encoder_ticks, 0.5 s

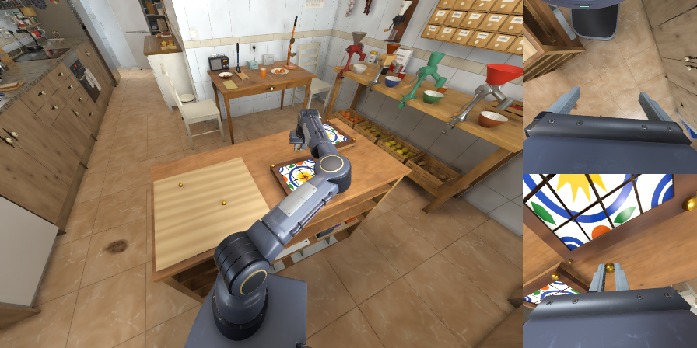R joints -44 -58 -87 55 -70 73 4, -61 -818 92, 5 -29 -96, 99 17 0, 16. L joints -22 10 -1 83 -18 94 21, 405 183 324, 0 0 -100, 0 100 0, 110. Torso joints 514. Base. Head -79 47. Camera -14 -80 667, 13 -67 -73, -98 -20 0
1548,1387,1059,2674,1251,2884,2092,16,1799,2160,2036,2996,1838,3118,2284,110,514,0,0,2048,1153,2582

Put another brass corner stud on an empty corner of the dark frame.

1499,1338,1030,2454,1247,2911,1960,0,1799,2160,2036,2996,1837,3118,2284,110,514,0,0,2048,1153,2582
